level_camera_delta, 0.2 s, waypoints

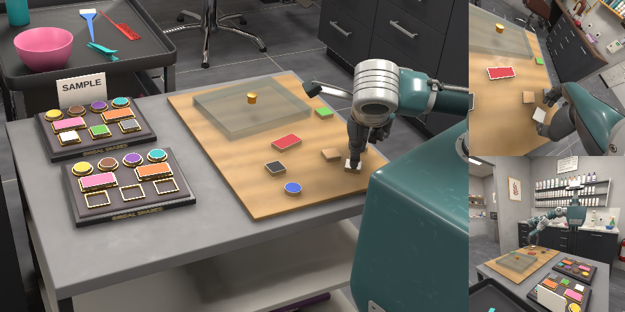R 250 686 1001, 0 100 0, 25 0 97, 42, tips 15 18 124, 24 75 125, 6 75 125, -10 41 66, -22 39 59. Camera 734, 2 57 82, 100 -4 0

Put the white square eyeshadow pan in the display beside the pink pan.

R498522500500500500501t500500500i500499500m500500500r500500500l500500500
